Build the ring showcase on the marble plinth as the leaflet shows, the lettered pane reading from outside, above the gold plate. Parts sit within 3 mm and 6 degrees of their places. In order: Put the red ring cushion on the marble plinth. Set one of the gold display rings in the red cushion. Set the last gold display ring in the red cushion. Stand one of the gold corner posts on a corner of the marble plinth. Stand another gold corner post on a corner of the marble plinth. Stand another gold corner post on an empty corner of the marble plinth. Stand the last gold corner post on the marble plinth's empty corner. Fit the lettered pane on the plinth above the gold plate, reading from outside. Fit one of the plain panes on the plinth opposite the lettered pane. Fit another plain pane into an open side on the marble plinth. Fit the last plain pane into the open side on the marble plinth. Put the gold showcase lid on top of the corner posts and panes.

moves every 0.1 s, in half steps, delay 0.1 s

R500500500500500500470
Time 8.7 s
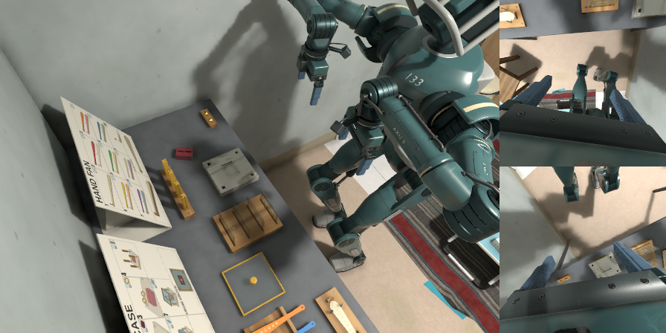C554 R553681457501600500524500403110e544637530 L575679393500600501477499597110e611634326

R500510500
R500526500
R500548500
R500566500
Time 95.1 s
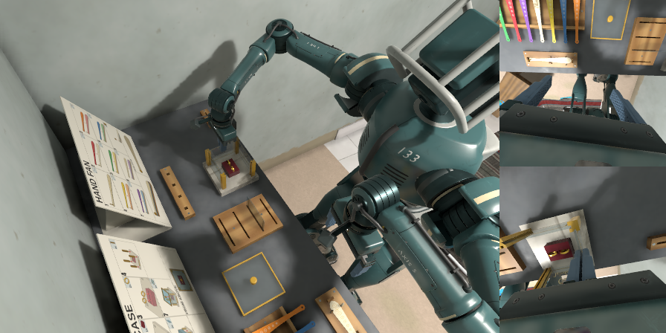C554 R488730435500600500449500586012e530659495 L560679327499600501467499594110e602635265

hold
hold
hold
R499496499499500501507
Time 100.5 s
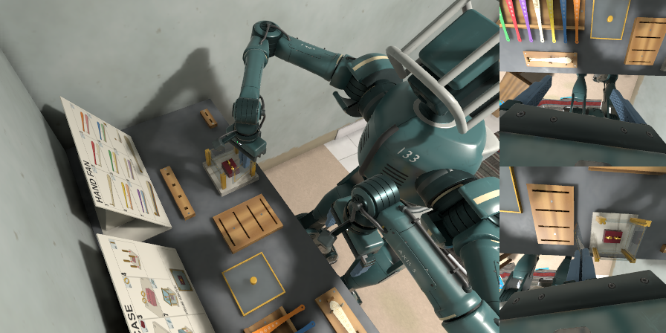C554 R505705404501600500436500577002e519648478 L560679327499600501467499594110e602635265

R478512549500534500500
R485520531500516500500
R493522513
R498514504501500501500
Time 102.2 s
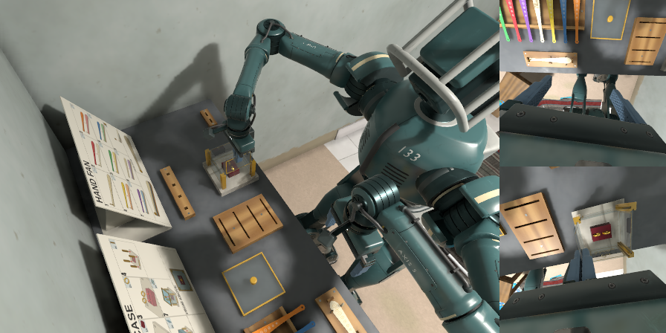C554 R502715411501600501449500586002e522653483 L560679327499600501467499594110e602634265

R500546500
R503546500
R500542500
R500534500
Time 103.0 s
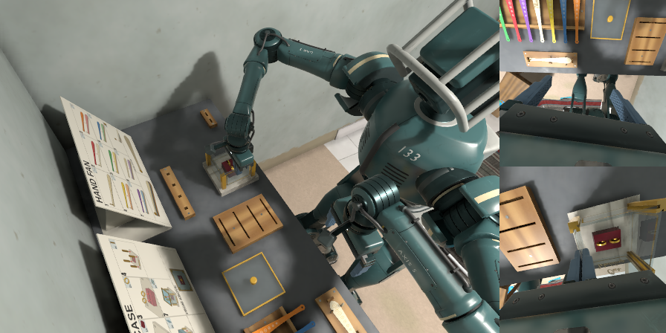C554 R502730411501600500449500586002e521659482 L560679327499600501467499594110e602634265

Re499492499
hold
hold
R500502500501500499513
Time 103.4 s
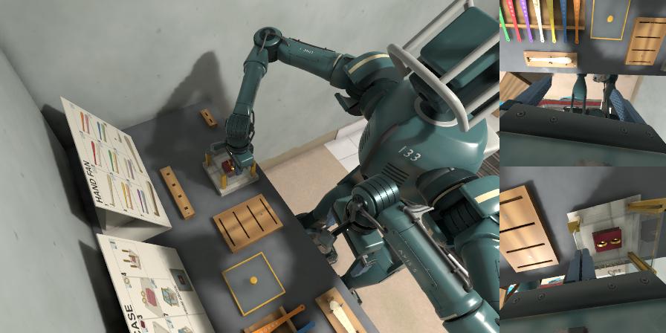C554 R502730411501600500449500586002e521658482 L560679327499600501467499594110e602634265

hold
hold
hold
hold
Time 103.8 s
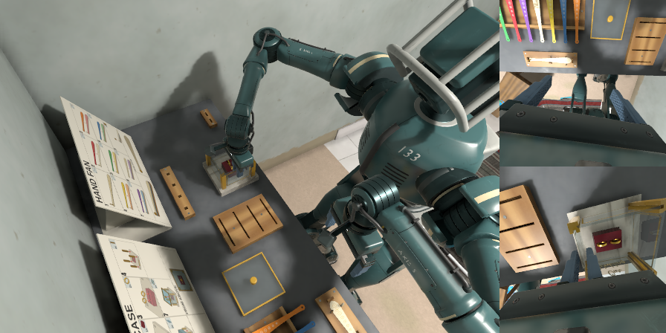C554 R502730411502600501449500586015e521658481 L560679327499600501467499594110e602634265

hold
R500482500499500501528
R500464497
R503450483500500500500
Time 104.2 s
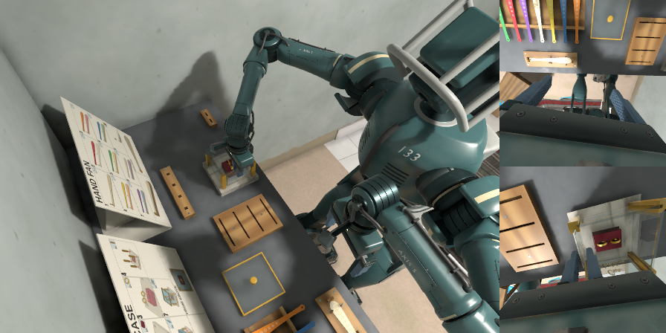C554 R502728411501600500449500586023e521657482 L560679327499600501467499594110e602634265

R508446462
R513460432
R518476408
R519490399
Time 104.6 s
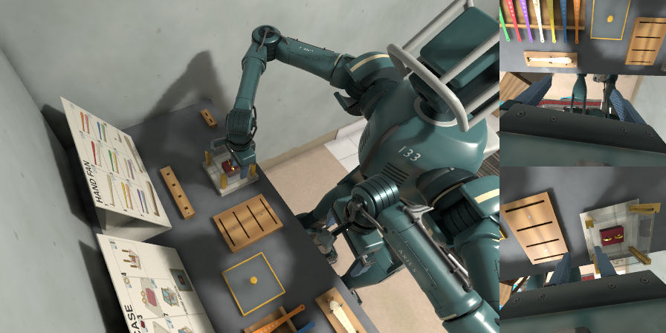C554 R504718400501600501449500586043e516653470 L560679327499600501467499594110e602634265

R518496397500502500500
R519498396e481494405
R521500397
R519504399499500501500
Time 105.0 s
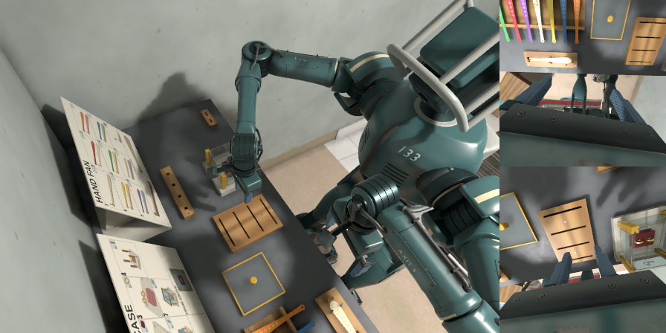C554 R508717374501600501449500586043e511653448 L560679327499600501467499594110e602634265

R519508399
R518510397499502501500
R518514397
R518520400
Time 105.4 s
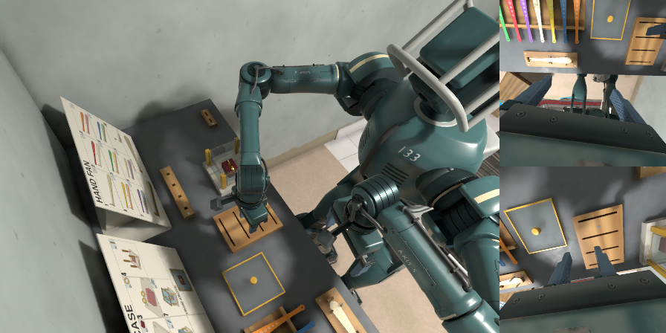C554 R512719351501600501450500587043e512655426 L560679327499600501467499594110e602634265

R518528403
R516538413
R513548427
R508552451
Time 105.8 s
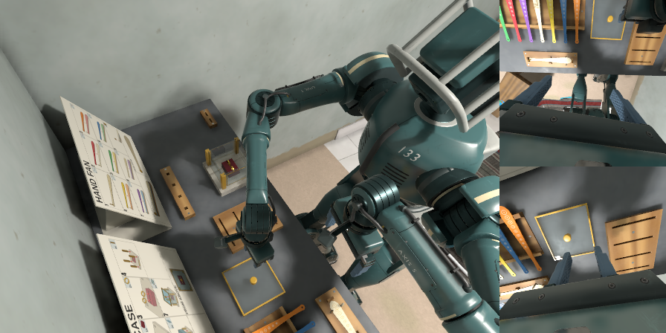C554 R515726334501600501450500587043e520661406 L560679327499600501467499594110e602634265

R503552472499500501500
R500542486
R499530496
hold
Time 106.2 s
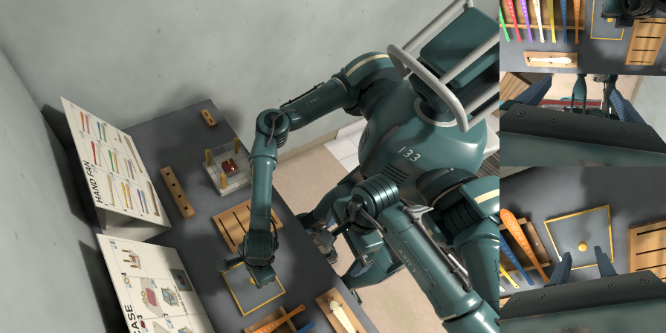C554 R516737328501600500450500587043e524666401 L560679327499600501467499594110e602634265

R499504501
hold
hold
R501518501
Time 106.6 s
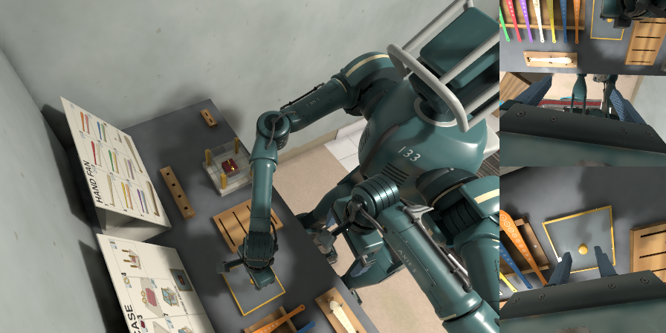C554 R516737328500600500450500587043e524667401 L560679327499600501467499594110e602634265

R501536501500502500500
R501536501
R500526500
R500516500
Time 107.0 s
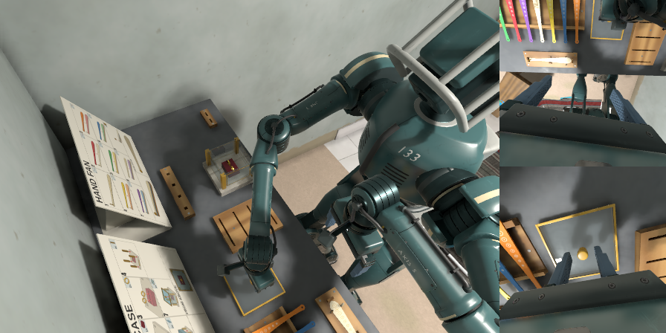C554 R516744328500600500451500587043e525670400 L560679327499600501467499594110e602634265

hold
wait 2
R500498500500500500468
hold
R500500500
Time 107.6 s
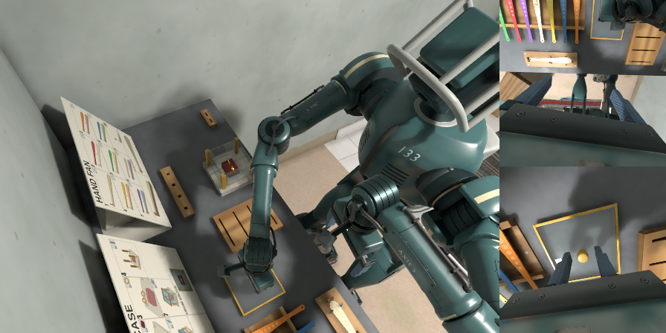C554 R516745328500600500451500587034e525671400 L560679327499600501467499594110e602634265

hold
hold
hold
hold
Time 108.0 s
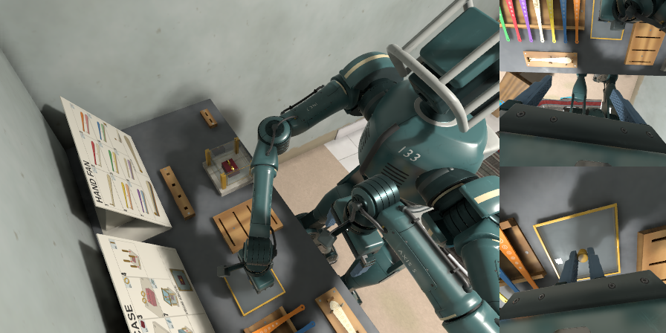C554 R516745328500600500451500587019e525671400 L560679327499600501467499594110e602634265

hold
R500484500
R500462503
R497440514
R494428528
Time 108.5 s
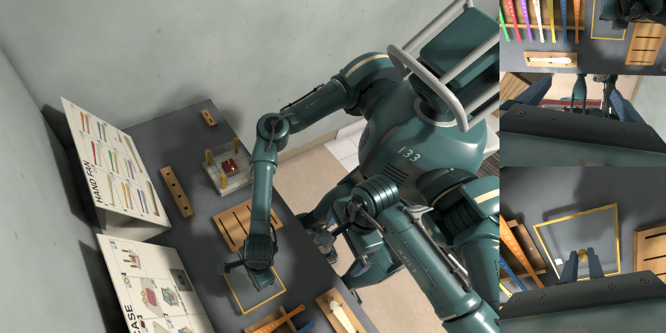C554 R516737329500600500451500587019e522666403 L560679327499600501467499594110e602634265

R489426546
R484432568500498500500
R481442584
R480454591
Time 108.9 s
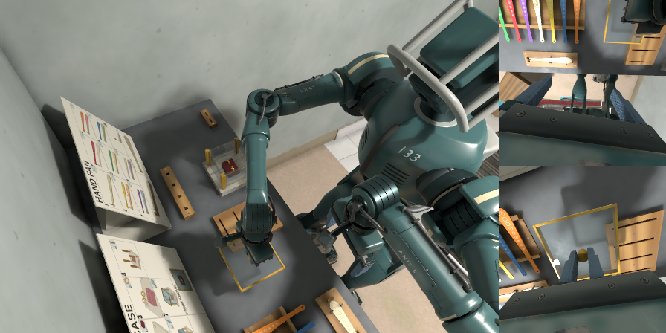C554 R513722343500600500450500587019e515657418 L560679327499600501467499594110e602634265

R477466597
R477474600
R477480600
R477486600e496484598
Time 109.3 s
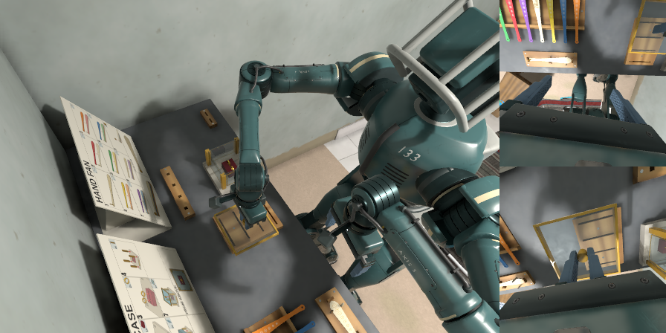C554 R508716365500600500450500587019e511653440 L560679327499600501467499594110e602634265

R475490601500498500500e503486599
R477492603
R477494603
R475496601
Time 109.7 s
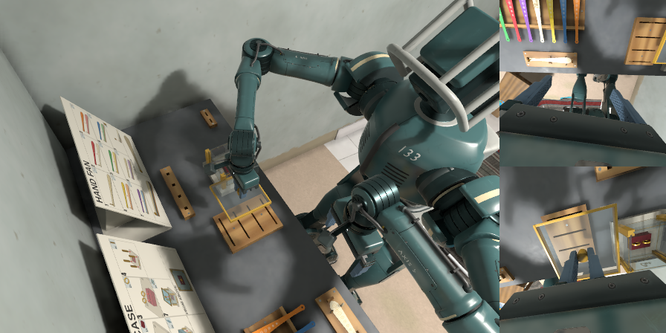C554 R503714388500600499450501586019e513652463 L560679327499600501467499594110e602634265

R475498601
R477500600
R478502596
R480504589503498500500
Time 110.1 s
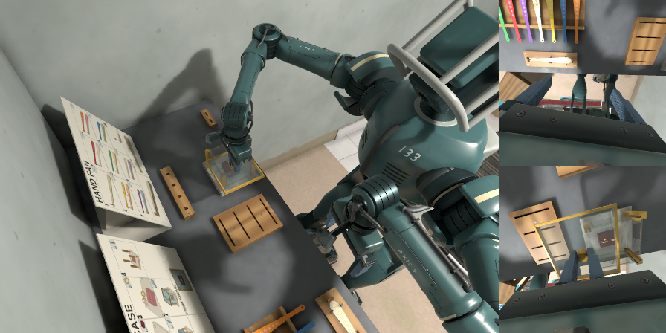C554 R498714412500600499449501586019e521653482 L560679327499600501467499594110e602634265

R481508573
R486512558
R492518535
R495520515e506500506
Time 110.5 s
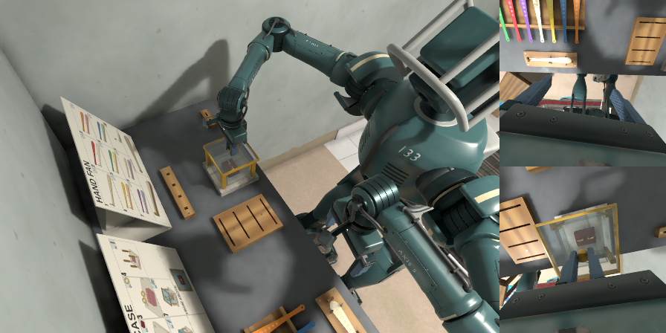C554 R496717423500600500449500586019e527654491 L560679327499600501467499594110e602634265

hold
hold
R501500499
hold
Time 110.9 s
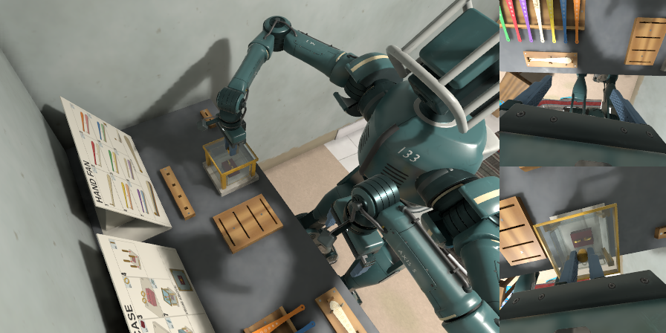C554 R495718423500600500449500586019e527654491 L560679327499600501467499594110e602635265

hold
hold
R500502500499502499500
R497506500500502497500
R497508500
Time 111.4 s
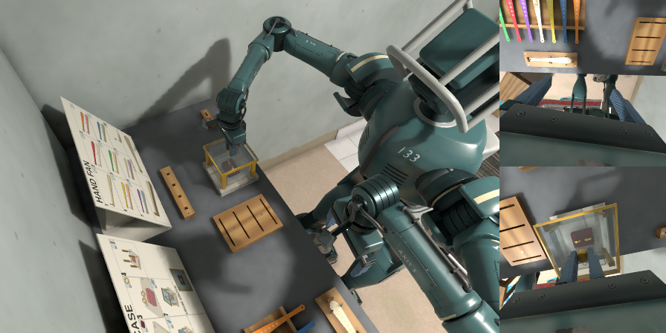C554 R495719423501600500450501586019e527654491 L560679327499600501467499594110e602635265

R500506500
R500506500
R500510500
R500512500
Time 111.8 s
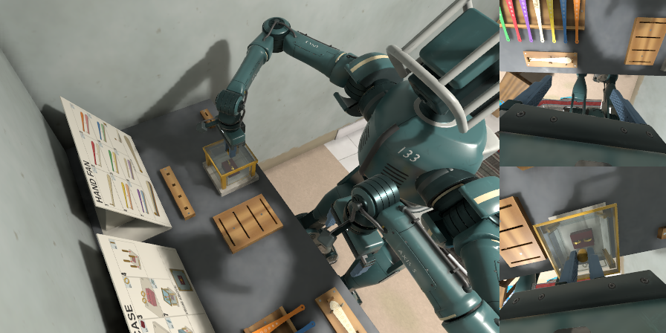C554 R495721423501600500449500586019e527655490 L560679327499600501467499594110e602635265

R500512500
hold
R500502500
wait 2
R500502500500500500511
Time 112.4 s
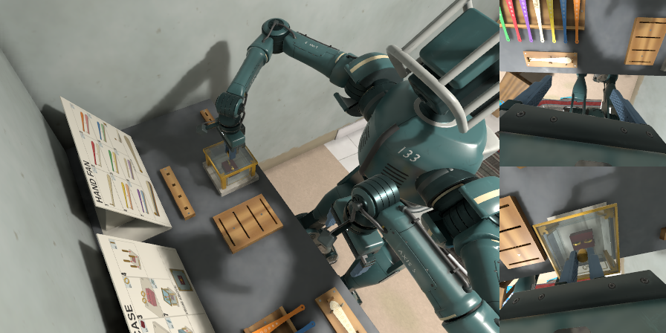C554 R495722423501600500449500586019e527655490 L560679327499600501467499594110e602635265

hold
hold
hold
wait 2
R500484500
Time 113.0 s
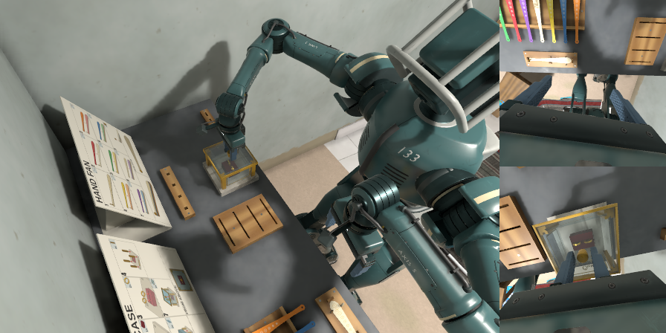C554 R495723423501600500449500586030e527656490 L560679327499600501467499594110e602635265

R500466500
R500448500
R503432500
R508418503
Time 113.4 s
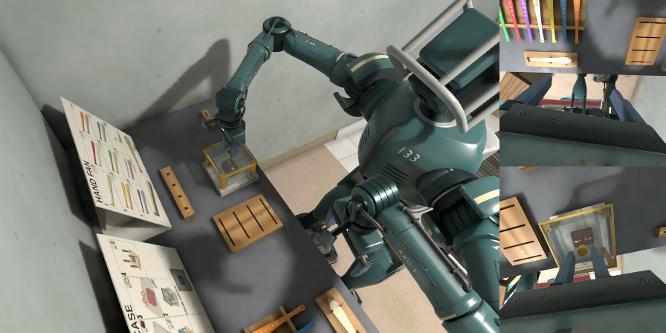C554 R495712423501600500449500586030e527652491 L560679327499600501467499594110e602635265

R514412506
R524420510
R534436512e517476517
R541464514
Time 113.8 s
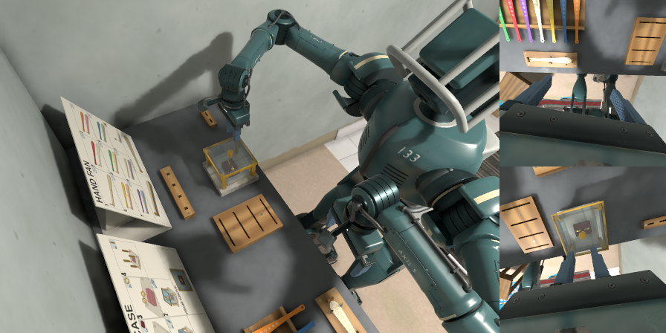C554 R499696425501600500449500586030e530647494 L560679327499600501467499594110e602635265

R542490515
R528508512
R514516506
R504514502
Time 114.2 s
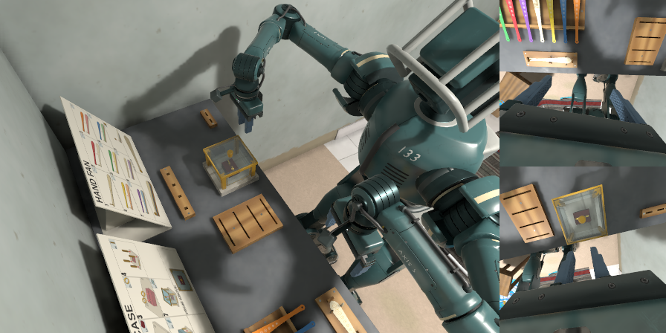C554 R507695427501600500449500586030e533648497 L560679327499600501467499594110e602635265

hold
R500500500
hold
hold
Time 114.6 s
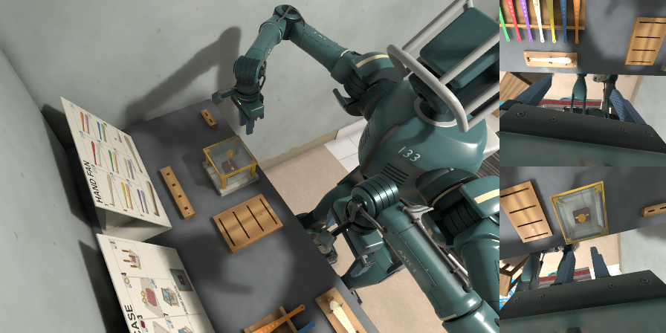C554 R507695428501600500449500586030e533648497 L560679327499600501467499594110e602635265

hold
hold
hold
hold
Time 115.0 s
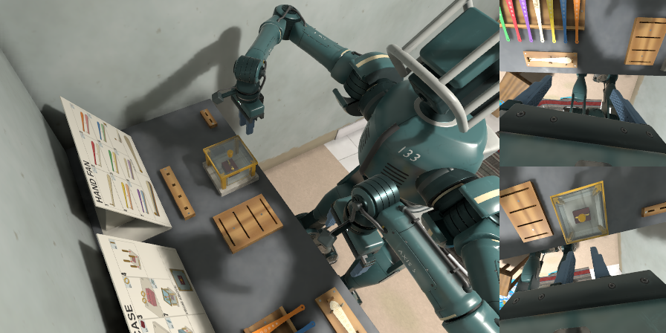C554 R507695428501600500449500586030e533648497 L560679327499600501467499594110e602635265

hold
hold
hold
hold
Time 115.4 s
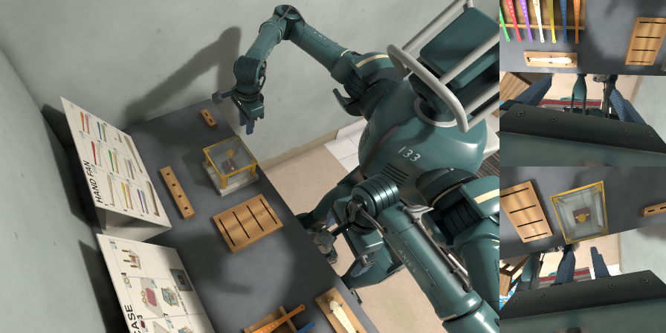C554 R507695428501600500449500586030e533648497 L560679327499600501467499594110e602635265

done
